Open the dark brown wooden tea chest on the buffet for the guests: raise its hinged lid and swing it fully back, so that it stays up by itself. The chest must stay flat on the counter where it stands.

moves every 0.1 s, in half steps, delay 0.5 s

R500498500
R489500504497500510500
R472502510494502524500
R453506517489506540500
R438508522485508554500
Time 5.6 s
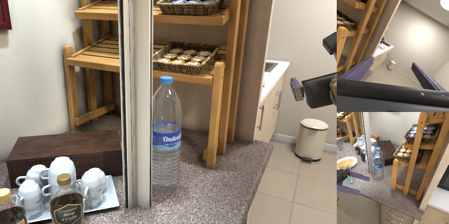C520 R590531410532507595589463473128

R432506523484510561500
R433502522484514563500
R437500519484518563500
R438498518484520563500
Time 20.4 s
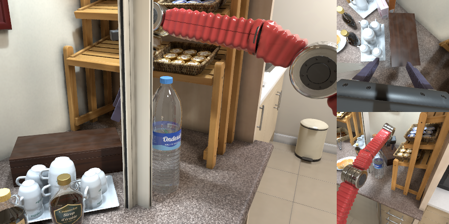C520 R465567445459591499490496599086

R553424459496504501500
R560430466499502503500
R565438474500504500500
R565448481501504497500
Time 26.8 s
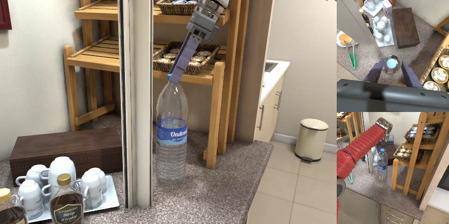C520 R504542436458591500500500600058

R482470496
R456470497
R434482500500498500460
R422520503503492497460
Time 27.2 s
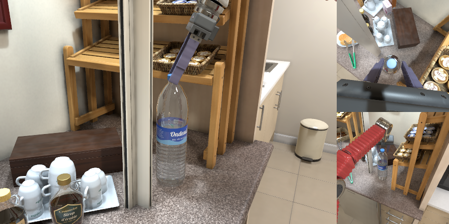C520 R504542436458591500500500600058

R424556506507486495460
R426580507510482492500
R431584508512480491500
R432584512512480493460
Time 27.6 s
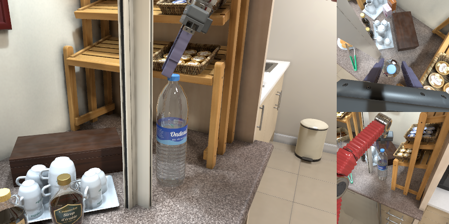C520 R497537436458591500500500600058

R433582516511482496460
R433584520509482497464
R434584517510482498500
R440580511512482498500
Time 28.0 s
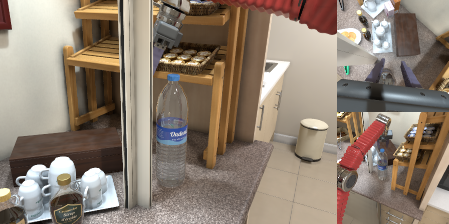C520 R481550437463593501489495599049

R447570500516484496500
R461554491516486496500
R476532485513490495500
R490512491508496497500
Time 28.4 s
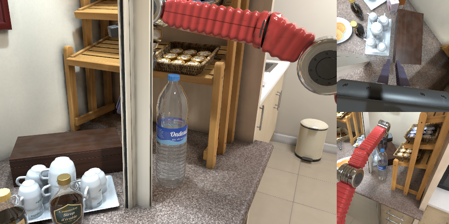C520 R467568441466594503475488596013

R496502495
hold
hold
R498532494
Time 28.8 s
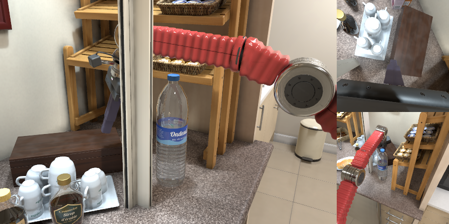C520 R457582440468594509464479591000

R494566489
R491580486
R491574488
R495568491
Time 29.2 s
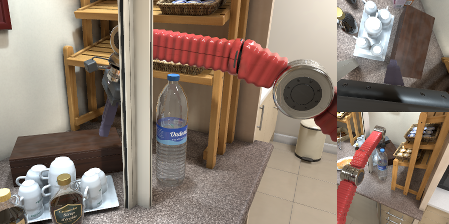C520 R456584439469595511463478590000

R498554494
R499532496
R499506503503500501500
R491454527507500502500
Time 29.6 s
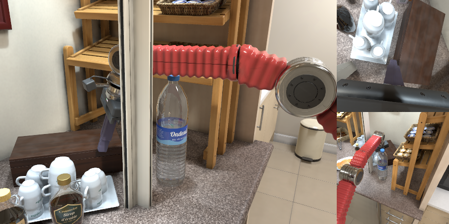C520 R454597437469595511463478590000

R483406553514502503500
R483394559517504507500
R484402550522506513500
R485418546523504515500
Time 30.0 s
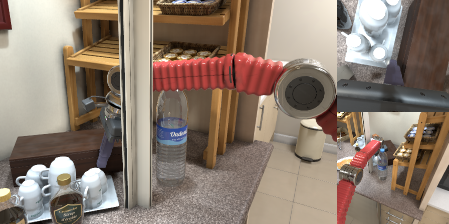C520 R453607436469595511463478590000

R482430545519502517500
R482442549515500518500
R480448552513500519500
R480456552511498517500
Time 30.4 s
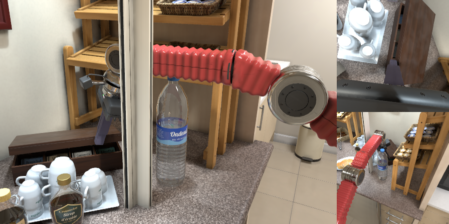C520 R450590446466592521466468588000

R480464552511498517500
R480470552511498517500
R480474556511498517500
R479478559511498519500
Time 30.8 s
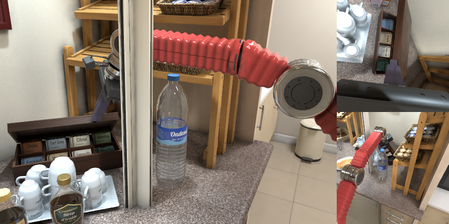C520 R446575457454582533473451583000

R477486559512498517500
R480494556512498515500
R482500551510498511500
R486504539509500507500
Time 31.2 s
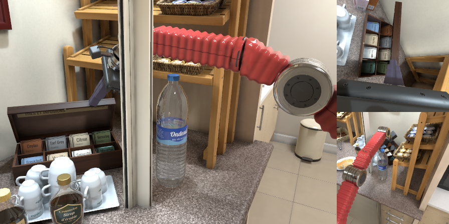C520 R442568466444574538478443579000

R491504527506502506500
R492500513504500505500
R499494504503500503500
R500498500
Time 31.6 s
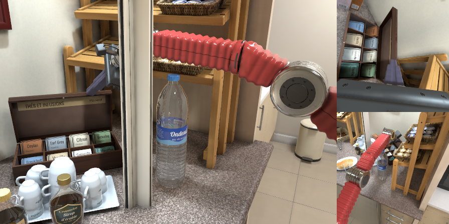C520 R438563478435563542484434573000

hold
hold
R502496499
R505496496499500498500
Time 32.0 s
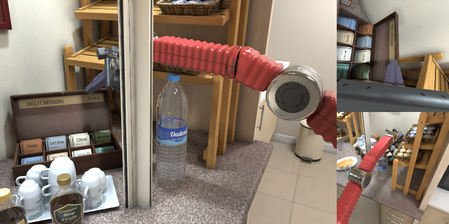C520 R436564484432558545487430570000

R515494482495500493500
R523498464493502486500
R533514450488502479500
R537538444486504473500
R538556446485506471500
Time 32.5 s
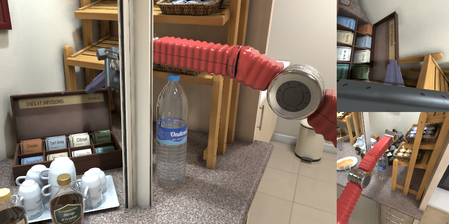C520 R436564484432557546487430570000

R534566447485506471500
R539560448485506471500
R540552447488506472500
R534554454492506473500
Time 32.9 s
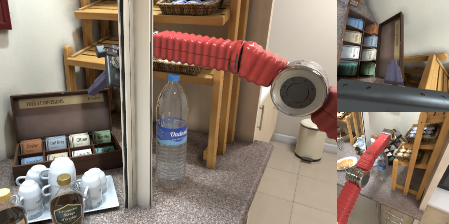C520 R440565477438566543482435574000

R524558466498508475500
R510554480502506482500
R503536490505502490500
R501520497502500495500
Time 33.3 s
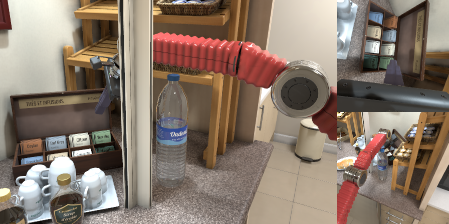C520 R448578466455581537473448581000

hold
hold
hold
hold
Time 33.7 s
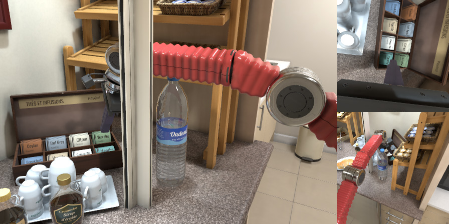C520 R453590458471588537469454583000

hold
hold
hold
hold
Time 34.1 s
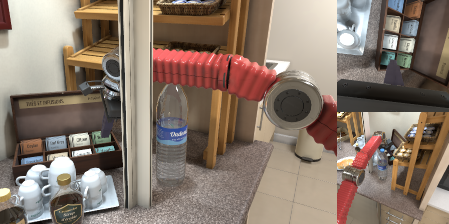C520 R453593458473588538468454583000

hold
hold
hold
hold
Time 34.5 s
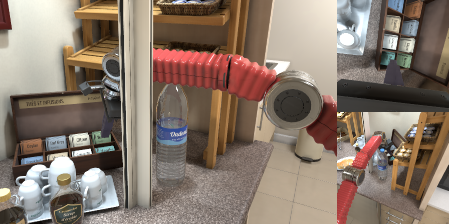C520 R453593458473588538468454583000

hold
hold
hold
hold
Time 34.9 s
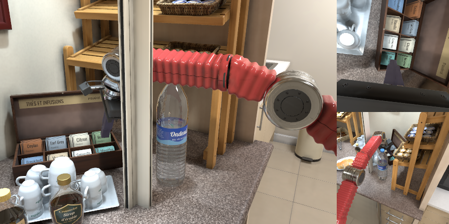C520 R453593458473588538468454583000

done
